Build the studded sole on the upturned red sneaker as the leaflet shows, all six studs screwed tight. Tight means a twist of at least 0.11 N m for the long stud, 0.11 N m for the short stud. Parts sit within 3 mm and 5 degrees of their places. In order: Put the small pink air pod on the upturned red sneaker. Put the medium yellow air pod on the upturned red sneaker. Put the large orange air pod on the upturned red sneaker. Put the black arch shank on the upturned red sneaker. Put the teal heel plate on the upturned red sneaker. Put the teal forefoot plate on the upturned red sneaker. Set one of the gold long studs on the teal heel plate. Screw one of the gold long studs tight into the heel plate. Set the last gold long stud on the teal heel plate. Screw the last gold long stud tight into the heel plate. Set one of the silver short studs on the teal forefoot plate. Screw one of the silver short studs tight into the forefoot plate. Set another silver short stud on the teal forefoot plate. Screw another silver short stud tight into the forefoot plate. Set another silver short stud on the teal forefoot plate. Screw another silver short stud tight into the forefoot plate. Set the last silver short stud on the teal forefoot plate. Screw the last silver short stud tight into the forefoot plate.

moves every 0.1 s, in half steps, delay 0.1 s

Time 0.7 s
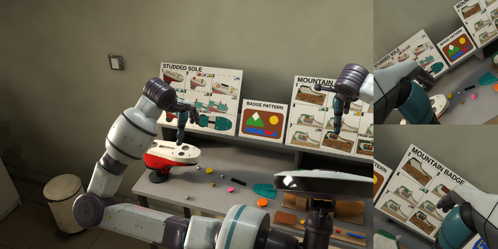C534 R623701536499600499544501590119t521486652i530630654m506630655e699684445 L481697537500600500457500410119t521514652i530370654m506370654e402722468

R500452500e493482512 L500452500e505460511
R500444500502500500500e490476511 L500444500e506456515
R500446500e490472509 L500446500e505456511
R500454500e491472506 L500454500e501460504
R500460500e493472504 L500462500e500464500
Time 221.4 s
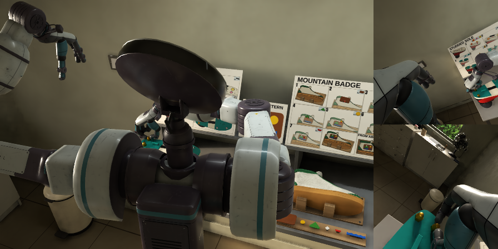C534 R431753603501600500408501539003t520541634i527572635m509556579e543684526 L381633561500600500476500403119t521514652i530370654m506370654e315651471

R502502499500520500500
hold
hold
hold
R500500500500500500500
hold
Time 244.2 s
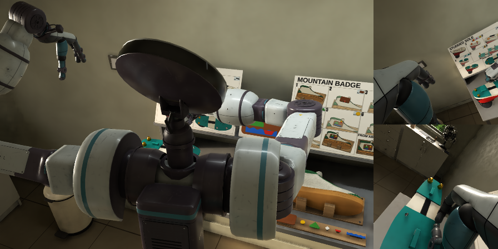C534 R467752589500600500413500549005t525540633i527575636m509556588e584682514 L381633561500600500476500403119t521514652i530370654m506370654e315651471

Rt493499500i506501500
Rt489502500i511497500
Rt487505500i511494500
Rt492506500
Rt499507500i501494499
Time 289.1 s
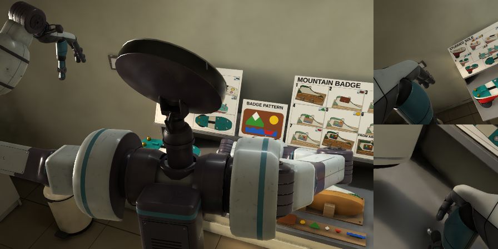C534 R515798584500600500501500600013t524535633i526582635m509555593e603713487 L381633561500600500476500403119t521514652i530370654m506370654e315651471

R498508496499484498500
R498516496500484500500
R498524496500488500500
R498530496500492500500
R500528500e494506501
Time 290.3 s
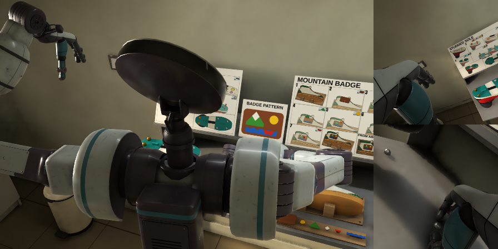C534 R515805583500600500489500599013t524535633i526582635m509555593e603714487 L381633561500600500476500403119t521514652i530370654m506370654e315651471

R500500500
hold
hold
Ri499501500
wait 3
Rt500504500i500496500
R498500501t500505500
Ri501495500
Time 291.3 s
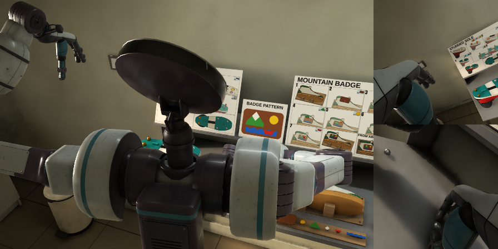C534 R515805583500600500489500599011t524537633i526581635m509555593e603714487 L381633561500600500476500403119t521514652i530370654m506370654e315651471

Ri501495500
Ri501495500
Rt500501500i500495500
Rt500502500i500495500
Rt500500499i500500499
Rt500502498i500498498m500500498
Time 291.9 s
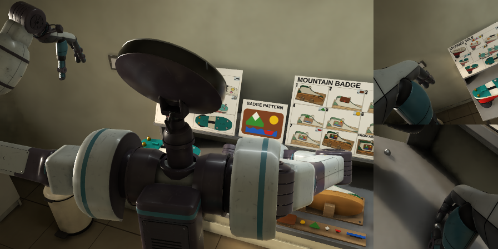C534 R514805583500600500489500599004t524540633i527573636m509555593e603714487 L381633561500600500476500403119t521514652i530370654m506370654e315651471

Rt501504498i501497498m500499496
hold
Rt501505499i501495499m500500496
Rt500505499m500500496
Rm500500496
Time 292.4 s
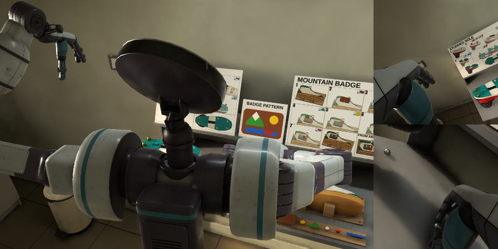C534 R514805583500600500489500599003t525541632i527573635m509554588e603714487 L381633561500600500476500403119t521514652i530370654m506370654e315651471

Rt500505498i501494497m500500496
Rm500500496
Rm500500496
hold
Rm500501497
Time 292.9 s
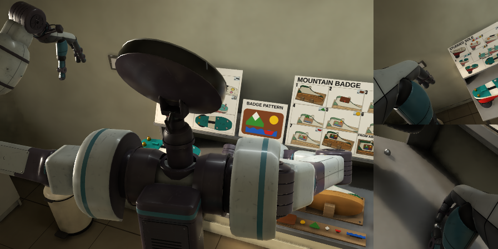C534 R514805583500600500489500599003t524541633i527573635m509554582e603714487 L381633561500600500476500403119t521514652i530370654m506370654e315651471

hold
hold
R496484497
R494464494
R488430491501500497500
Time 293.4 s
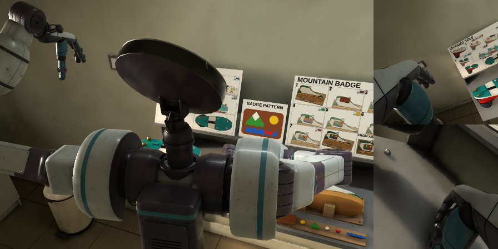C534 R514804583500600500489500599003t524541633i527573635m509555579e603714487 L381633561500600500476500403119t521514652i530370654m506370654e315651471

R480406484e515458515
R472386481498500496500e514448522
R468378483e509446525
R464376488e502446529
R460374494e495444532
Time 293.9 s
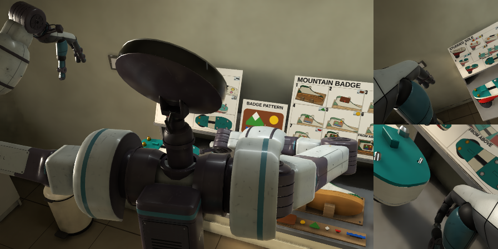C534 R509779579502600500489500599003t524541633i527573635m509555579e607704491 L381633561500600500476500403119t521514652i530370654m506370654e315651471

R451378495498498501500e484448538
R437388493e474454544
R413414486e449468553
R390440482498500501500e427484558
R375468479e413498559
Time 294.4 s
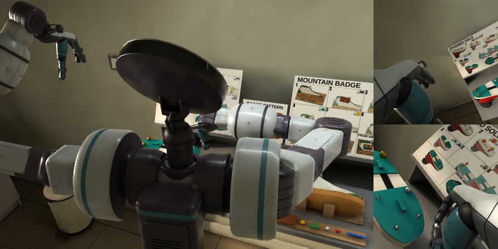C534 R493749577501600500489500599003t524541633i527573635m509555579e601692501 L381633561500600500476500403119t521514652i530370654m506370654e315651471

R375488479498500501500e406508553
R395508487e415516540
R420522496501502502500e430520527
R452528499
R478522501501502502500
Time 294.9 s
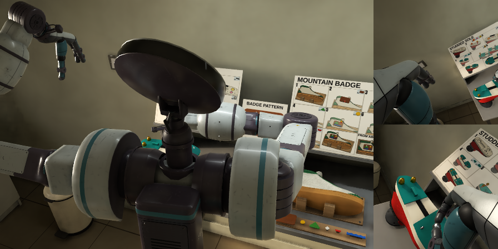C534 R464747573500600499489501599003t524541633i527573635m509555579e578694513 L381633561500600500476500403119t521514652i530370654m506370654e315651471

R495510503
hold
hold
hold
R497508499
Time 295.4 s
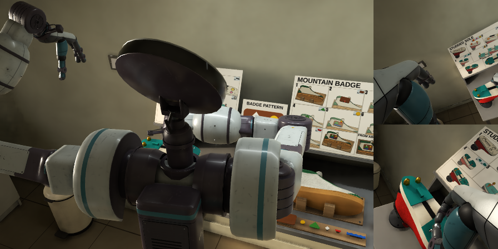C534 R461750573500600500490500600003t524541633i527573635m509555579e576696514 L381633561500600500476500403119t521514652i530370654m506370654e315651471

R495514498
R496516497
R499512498
R500508500
R499504503
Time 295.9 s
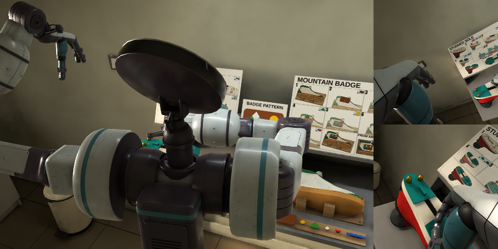C534 R460753573500600500490500600003t524541633i527573635m509555579e575698513 L381633561500600500476500403119t521514652i530370654m506370654e315651471

R500504500
R501506497
hold
R498502501
R498504501
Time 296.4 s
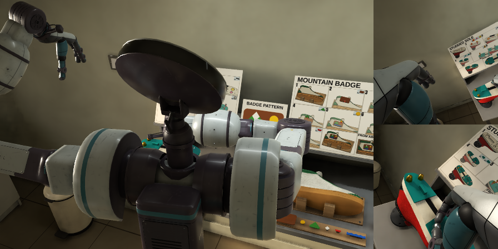C534 R460754573500600500490500600003t524540633i527573635m509555579e575699513 L381633562500600500476500403119t521514652i530370654m506370654e315651471

hold
R500504500
hold
hold
hold
R500500500
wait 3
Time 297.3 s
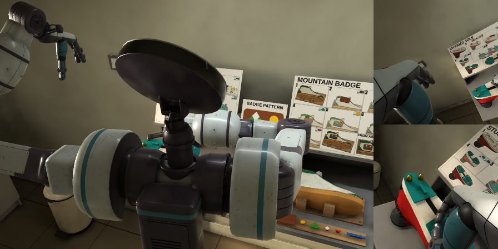C534 R460754573500600500490500600003t524540632i527573635m509555579e575699513 L381633561500600500476500403119t521514652i530370654m506370654e315651471

R500502500500504500500t501505499i501495498
R500504500500508500500t500502500i500498499
R500504500500510500500t500499500i500501500
R500502500499508498500
R500494500499502498500t500499500i500501500
R500486500499496498500t500499500i500501500
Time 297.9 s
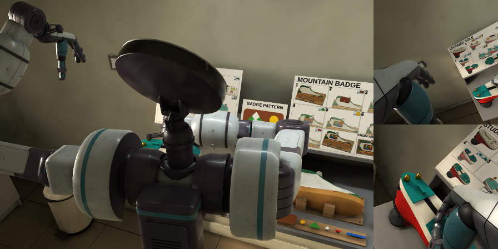C534 R460754572500600500496500600005t524539633i527574635m509555579e573700513 L381633561500600500476500403119t521514652i530370654m506370654e315651471

R500488500i500501500
R500494500500498500500i499503500m500499504
Rt500501500m500499508
Rm500498509
Rt500502500i500498500m500500510
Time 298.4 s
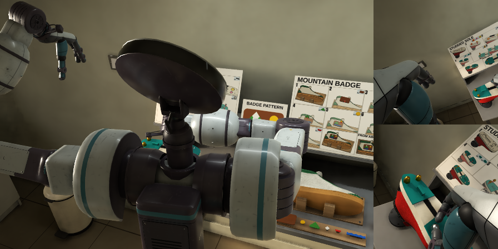C534 R460752572500600499494501600006t524539633i526577635m509554583e574699514 L381633561500600500476500403119t521514652i530370654m506370654e315651471

Rt500505500i500495500
hold
Rt500504501i500495500
Rt500498500i500499500
Rt500500499i500498499m500500499
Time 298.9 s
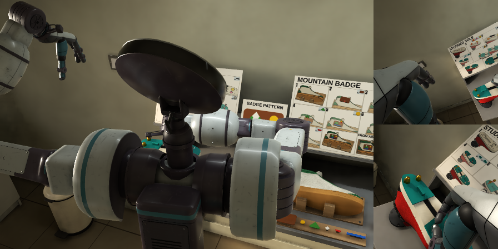C534 R460752572500600499494501600001t524542633i527573636m509554593e574698514 L381633561500600500476500403119t521514652i530370654m506370654e315651471

Rt501502498i501498498m500500497
R500502500m500499496
Rt501504499i501497499m500500496
Rm500500496
Ri500497499m500500496
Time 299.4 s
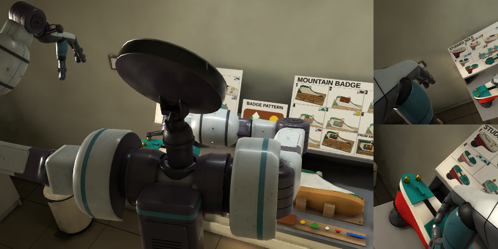C534 R460752572500600499494501600000t524542633i528572635m509554589e574699513 L381633561500600500476500403119t521514652i530370654m506370654e315651471

Rm500500497
Rm500501497
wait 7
Rt500502499i500499499m500500502
Rt500496500i501504500m500500503
Rt499496500i502505500m500500504
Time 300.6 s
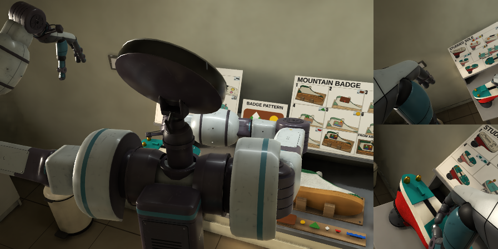C534 R460752572500600499494501600001t524542633i527572635m509555584e574699514 L381633561500600500476500403119t521514652i530370654m506370654e315651471

Rt495497500i505503500m500500503
Rt490501500i508499500m500500503
Rt489504500i509495500
Rt492505500i506494500m500500502
Rt499506500i502494500
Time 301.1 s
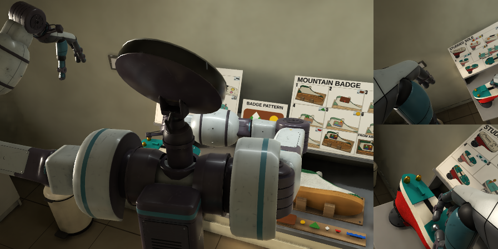C534 R460752573500600499494501600003t514541633i536574635m509555589e574699514 L381633561500600500476500403119t521514652i530370654m506370654e315651471

Rt504507499i497493498m500501502
Rt506508499i495493498
Rt507506499
Ri496495497
Rt508505497m500500501
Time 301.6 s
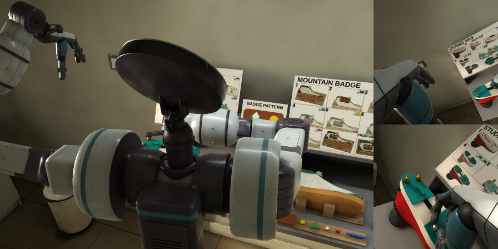C534 R460752572500600499494501600000t512545634i536569636m509556591e574698514 L381633561500600500476500403119t521514652i530370654m506370654e315651471

Rt508505497i495495496
Rt509505496i495495496
Rt509506496i495495496
Rt508507496i496495496
hold
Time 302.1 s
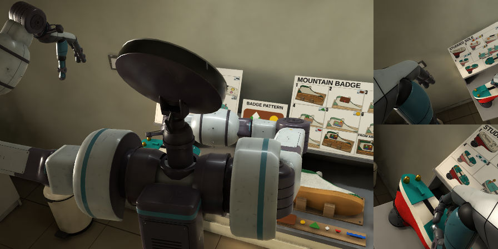C534 R461752573500600499494501600002t520542634i531571636m509556592e574699513 L381633561500600500476500403119t521514652i530370654m506370654e315651471

Rt506507497
Rt503500499i499500499
Rt502497499i499503499
Rt501497499i499504499
Rt497497500i503503500
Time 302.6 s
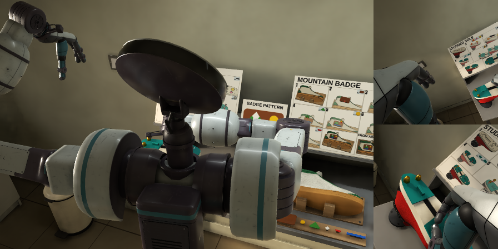C534 R460752572500600499494501600003t525541633i527573635m509556592e574699513 L381633561500600500476500403119t521514652i530370654m506370654e315651471

Rt491500500i507500500
Rt488504500i510496500
Rt489506500i509495500
Rt495506499i504494499
Rt502507499i499493499
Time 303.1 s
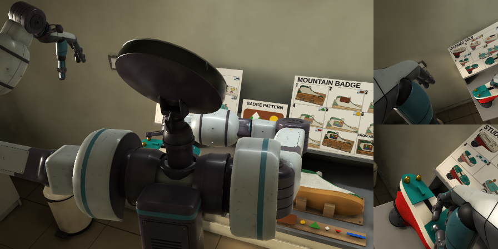C534 R460752572500600499494501600002t513542633i537573635m509556592e574699514 L381633561500600500476500403119t521514652i530370654m506370654e315651471

Rt506508499i495492498
Rt507506499
Rt507505499
Rt507505498i496495497
Rt508504497i496496496
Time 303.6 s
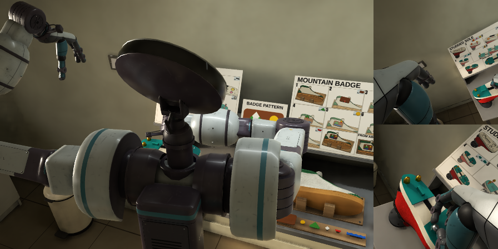C534 R460752572500600499494501600000t513545634i536569636m509556592e574698514 L381633561500600500476500403119t521514652i530370654m506370654e315651471

Rt508505497i495496496
Rt509505497i496495496
Rt508506497i496495497
Rt508506497i497495497
hold
